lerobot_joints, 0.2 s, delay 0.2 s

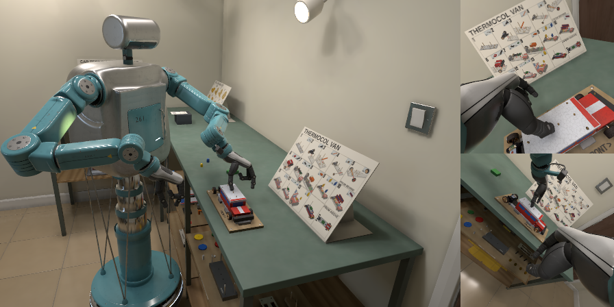R joints 33 63 -35 113 74 -60 -11, 446 -272 113, 0 0 -100, 69 72 0, 8, tips 16 30 124, 15 63 125, 7 44 75. L joints 68 5 -81 77 23 -91 120, 567 7 82, 20 -23 -95, -71 -70 2, 45, tips 15 -5 124, 15 -88 126, 6 -44 74. Torso joints 362. Base. Camera 971 -956 600, -40 85 -35, 90 44 4
{"right_j1.pos": 33.5, "right_j2.pos": 62.6, "right_j3.pos": -34.5, "right_j4.pos": 112.8, "right_j5.pos": 73.7, "right_j6.pos": -60.0, "right_j7.pos": -11.5, "right_grip.pos": 9, "right_thumb_x.pos": 15.6, "right_thumb_y.pos": 30.2, "right_thumb_z.pos": 124.4, "right_index_x.pos": 15.3, "right_index_y.pos": 63.4, "right_index_z.pos": 125.4, "right_middle_x.pos": 6.6, "right_middle_y.pos": 43.8, "right_middle_z.pos": 74.5, "left_j1.pos": 68.2, "left_j2.pos": 5.1, "left_j3.pos": -80.7, "left_j4.pos": 76.6, "left_j5.pos": 23.4, "left_j6.pos": -91.1, "left_j7.pos": 119.8, "left_grip.pos": 47, "left_thumb_x.pos": 15.3, "left_thumb_y.pos": -5.4, "left_thumb_z.pos": 124.0, "left_index_x.pos": 14.7, "left_index_y.pos": -87.8, "left_index_z.pos": 125.6, "left_middle_x.pos": 6.5, "left_middle_y.pos": -43.6, "left_middle_z.pos": 73.8, "t1.pos": 361.5, "forward.pos": 0.0, "left.pos": 0.0, "turn_left.pos": 0.0}

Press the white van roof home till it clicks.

{"right_j1.pos": 33.7, "right_j2.pos": 62.4, "right_j3.pos": -34.6, "right_j4.pos": 112.5, "right_j5.pos": 73.8, "right_j6.pos": -60.2, "right_j7.pos": -11.6, "right_grip.pos": 8, "right_thumb_x.pos": 15.5, "right_thumb_y.pos": 30.2, "right_thumb_z.pos": 124.9, "right_index_x.pos": 15.7, "right_index_y.pos": 64.1, "right_index_z.pos": 125.2, "right_middle_x.pos": 6.5, "right_middle_y.pos": 43.9, "right_middle_z.pos": 74.5, "left_j1.pos": 68.2, "left_j2.pos": 5.2, "left_j3.pos": -81.5, "left_j4.pos": 77.2, "left_j5.pos": 22.7, "left_j6.pos": -92.0, "left_j7.pos": 119.9, "left_grip.pos": 46, "left_thumb_x.pos": 15.0, "left_thumb_y.pos": -8.2, "left_thumb_z.pos": 124.6, "left_index_x.pos": 14.7, "left_index_y.pos": -87.2, "left_index_z.pos": 125.6, "left_middle_x.pos": 6.5, "left_middle_y.pos": -43.6, "left_middle_z.pos": 74.0, "t1.pos": 361.0, "forward.pos": 0.0, "left.pos": -0.1, "turn_left.pos": 0.0}
